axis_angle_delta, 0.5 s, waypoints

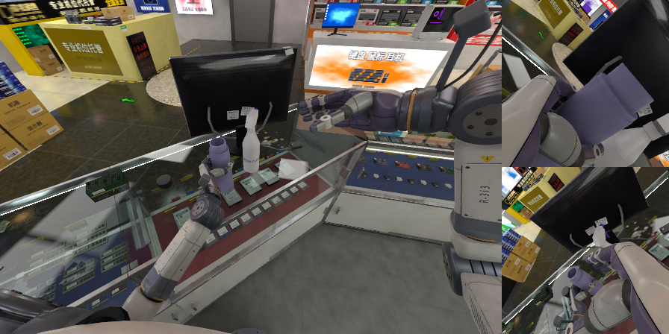R 466 -26 1383, -19 92 -33, 97 13 -19, 96, tips 15 -12 123, 21 106 124, 4 106 125, -13 107 122, -28 104 102. L 591 214 1111, 92 -38 -6, -38 -92 0, 45, tips 16 -15 124, 20 -75 125, 4 -75 126, -12 -77 121, -28 -83 109. Head 12 45. Camera 130 17 1564, 69 15 -71, 21 -98 0

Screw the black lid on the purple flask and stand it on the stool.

right position: 0.0 0.0 0.0
left position: -1.3 -1.0 0.1; rotation: 0.09 -0.44 -0.89 1.1; gripper: 3.0; thumb: 0.1 -3.8 -1.0; index: 0.0 2.2 -0.6; middle: 0.0 1.3 -0.3; ring: 0.1 0.6 -0.1; little: 0.0 0.2 0.1
head: 0.1 0.0
